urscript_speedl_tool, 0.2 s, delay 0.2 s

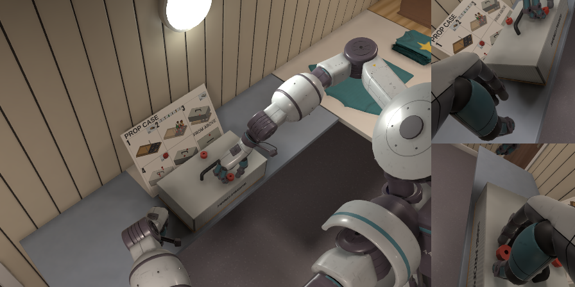R 64 1296 907, -1 100 0, -93 -1 -37, 31, tips 21 32 153, 30 84 154, 6 83 154. L -180 1260 644, -1 100 1, -3 1 -100, 34, tips 21 -31 154, 30 -85 155, 6 -86 155. Base. Camera 2230, 0 77 64, 100 0 0

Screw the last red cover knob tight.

speedl(in_tool([0.000, 0.000, 0.000, -0.01, 0.00, -1.12]), a=5) # right
rq_move(189) # right
set_thumb([0.000, 0.000, 0.000]) # right
set_index([0.000, 0.000, 0.000]) # right
set_middle([0.000, 0.000, 0.000]) # right
speedl(in_tool([0.000, 0.000, 0.000, 0.00, 0.00, 0.00]), a=5) # left
rq_move(182) # left
set_thumb([0.000, 0.000, 0.000]) # left
set_index([0.000, 0.000, 0.000]) # left
set_middle([0.000, 0.000, 0.000]) # left
set_base([0.000, 0.000, 0.00])
